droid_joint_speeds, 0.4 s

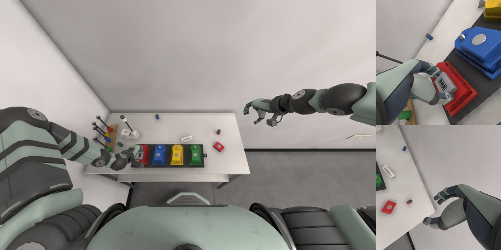R joints 168 48 6 126 23 -7 -53, 450 -271 1131, 0 1 -100, 91 42 0, 43, tips 13 11 104, 20 67 106, 6 67 105, -8 34 55. L joints 106 41 3 124 -16 48 -54, 385 279 855, 0 2 -100, -100 2 0, 43, tips 13 -10 105, 20 -65 105, 5 -65 105, -8 -36 47. Torso joints 834. Base. Head 0 56. Camera 124 -1 1555, 56 0 -83, 0 -100 0

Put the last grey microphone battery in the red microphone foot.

[0.02, 0.01, -0.01, 0.01, 0.00, 0.00, -0.01, 0.46, 0.000, 0.000, 0.000, 0.000, 0.000, 0.000, 0.000, 0.000, 0.000, 0.000, 0.000, 0.000, 0.24, -0.08, 0.02, 0.20, 0.22, 0.02, 0.14, 0.42, 0.000, 0.017, 0.000, 0.000, -0.011, 0.000, 0.000, -0.013, 0.000, 0.000, 0.000, 0.000, 0.001, 0.000, 0.000, 0.000, 0.00, 0.00]
